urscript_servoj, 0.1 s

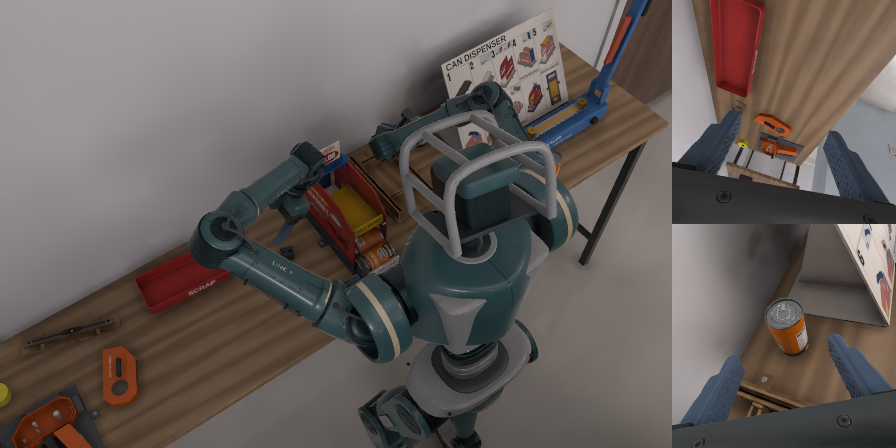R joints 92 25 -126 82 -131 88 133, 584 -306 130, 40 -72 -56, -88 -47 -2, 79. L joints 124 35 -117 114 -83 100 -17, 419 228 308, 12 50 -86, -99 -1 -15, 78. Torso joints 463. Base. Camera -443 569 1582, 50 -30 -82, -56 -83 -4
servoj([1.6023, 0.4333, -2.2030, 1.4281, -2.2841, 1.5383, 2.3266]) # right
rq_move(72) # right
servoj([2.1690, 0.6036, -2.0404, 1.9916, -1.4567, 1.7483, -0.2973]) # left
rq_move(73) # left
set_torso([0.463])
set_base([0.000, 0.000, 0.0000])

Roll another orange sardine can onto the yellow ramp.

servoj([1.5642, 0.4251, -2.2495, 1.3701, -2.3520, 1.5075, 2.3172]) # right
servoj([2.1686, 0.6038, -2.0408, 1.9928, -1.4570, 1.7480, -0.2965]) # left
